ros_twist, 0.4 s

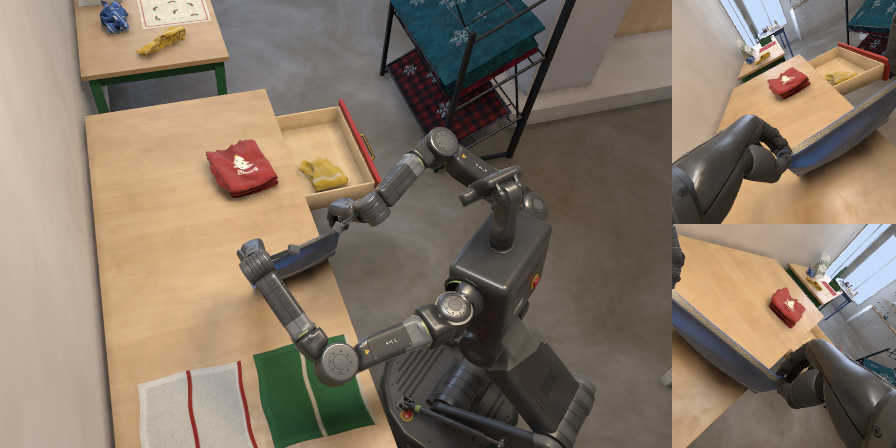R 481 144 980, 4 -1 -100, 97 -26 4, 0, tips 16 44 122, 22 56 125, 4 53 124, -13 51 122, -27 53 110. L 573 365 965, -2 -23 -97, -87 48 -9, 0, tips 15 -46 122, 20 -59 125, 4 -58 124, -12 -54 122, -28 -55 109. Base. Camera -104 1069 2383, 33 -52 -78, -80 -60 6

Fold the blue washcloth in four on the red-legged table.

right_twist: {linear: {x: -0.076, y: 0.032, z: -0.073}, angular: {x: 0.03, y: 0.08, z: 0.00}}
right_gripper: {position: 0.000}
right_thumb: {thumb_x: 0.000, thumb_y: 0.000, thumb_z: 0.000}
right_index: {index_x: 0.000, index_y: 0.000, index_z: 0.000}
right_middle: {middle_x: 0.000, middle_y: 0.000, middle_z: 0.000}
right_ring: {ring_x: 0.000, ring_y: 0.000, ring_z: 0.000}
right_little: {little_x: 0.000, little_y: 0.000, little_z: 0.000}
left_twist: {linear: {x: -0.076, y: 0.033, z: -0.070}, angular: {x: 0.04, y: 0.08, z: 0.01}}
left_gripper: {position: 0.000}
left_thumb: {thumb_x: 0.000, thumb_y: 0.000, thumb_z: 0.000}
left_index: {index_x: 0.000, index_y: 0.000, index_z: 0.000}
left_middle: {middle_x: 0.000, middle_y: 0.000, middle_z: 0.000}
left_ring: {ring_x: 0.000, ring_y: 0.000, ring_z: 0.000}
left_little: {little_x: 0.000, little_y: 0.000, little_z: 0.000}
cmd_vel: {linear: {x: 0.000, y: 0.000}, angular: {z: 0.000}}
